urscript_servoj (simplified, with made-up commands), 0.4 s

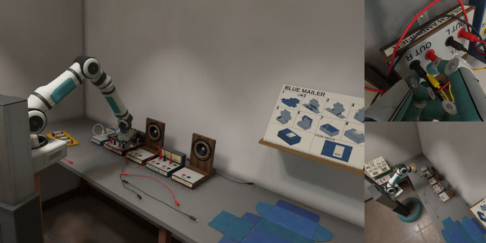R joints 17 48 98 72 28 -79, 705 -81 79, 48 32 -81, 87 -12 47, 27, tips 0 24 110, 17 -6 145, -16 -19 81, -11 13 145, -16 -5 147. Torso joints 704. Base. Camera -771 -934 787, 91 29 -30, 33 -94 9
servoj([0.3013, 0.8367, 1.7134, 1.2532, 0.4935, -1.3799])
rq_move(211)
set_thumb([0.000, 0.024, 0.110])
set_index([0.017, -0.006, 0.145])
set_middle([-0.016, -0.019, 0.081])
set_ring([-0.011, 0.013, 0.145])
set_little([-0.016, -0.005, 0.147])
set_torso([0.704])
set_base([0.000, 0.000, 0.0000])

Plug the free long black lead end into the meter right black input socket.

servoj([0.3332, 0.7328, 1.8185, 1.1267, 0.5061, -1.2937])
rq_move(210)
set_thumb([0.000, 0.028, 0.100])
set_index([0.016, -0.005, 0.146])
set_middle([-0.012, -0.017, 0.093])
set_ring([-0.011, 0.013, 0.146])
set_little([-0.015, -0.005, 0.147])
